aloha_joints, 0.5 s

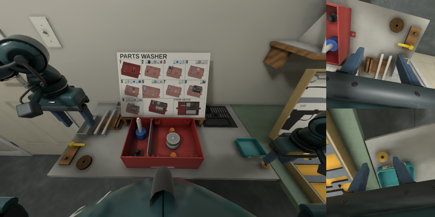R joints 106 101 -115 129 81 -85 30, 285 -415 63, 1 -2 -100, 2 100 -2, 50. L joints 118 69 -102 126 -74 95 -124, 348 273 204, 0 0 -100, 1 100 0, 67. Torso joints 364. Base. Head 0 42. Camera 113 0 478, 74 0 -67, 0 -100 0
[2.065, 1.200, -1.788, 2.192, -1.287, 1.666, -2.167, 0.60, 1.851, 1.764, -1.999, 2.247, 1.413, -1.490, 0.525, 0.45, 0.364, 0.000, 0.000, 0.000, 0.000, 0.734]

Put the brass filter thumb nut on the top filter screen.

[2.065, 1.199, -1.788, 2.192, -1.287, 1.666, -2.167, 0.60, 1.826, 1.741, -2.026, 2.241, 1.390, -1.444, 0.546, 0.40, 0.364, 0.000, 0.000, 0.000, 0.000, 0.734]
